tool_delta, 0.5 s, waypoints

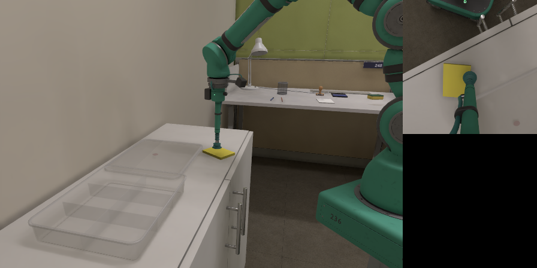R 54 349 935, 0 100 0, -56 0 -83, 40. Camera 389, 0 31 95, 100 0 0

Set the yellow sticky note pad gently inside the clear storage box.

R484462520500500499460
